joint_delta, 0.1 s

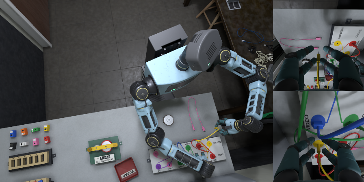R joints 59 9 -54 59 58 -86 -127, 581 -31 76, 5 24 -97, -97 26 2, 15, tips 19 -16 131, 19 15 131, -19 17 132, -19 -17 132. L joints 63 49 -60 108 -92 93 40, 443 149 165, -7 -26 -96, 97 -25 0, 23, tips 19 20 131, 19 -19 131, -19 -11 131, -19 11 130. Torso joints 728. Base. Camera 252 -341 1209, -22 11 -97, 42 91 0

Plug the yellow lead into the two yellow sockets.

R499507505520501497508501i500500500m500500500r500500500 L500500500500500500500501t500500500i500500500m500516493r500484492 B500500500
